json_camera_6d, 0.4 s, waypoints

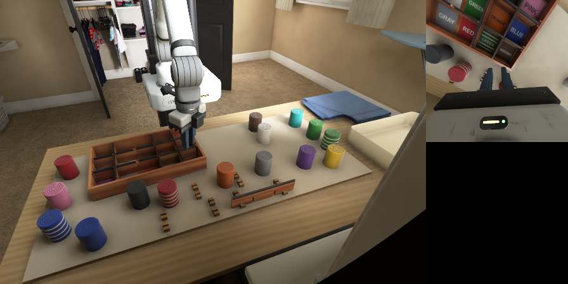R -76 0 704, -5 77 63, 57 -50 66, 18. Base. Camera 559, -2 -80 -59
{"arm": {"position": [-0.076, 0.000, 0.704], "rotation": [-0.821, -0.395, 0.412, 0.568, -0.498, 0.655], "gripper": 0.018}, "base": [0.000, 0.000, 0.000]}

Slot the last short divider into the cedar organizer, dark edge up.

{"arm": {"position": [0.038, 0.037, 0.651], "rotation": [-0.994, -0.078, 0.074, 0.106, -0.593, 0.798], "gripper": 0.018}, "base": [0.000, 0.000, 0.000]}
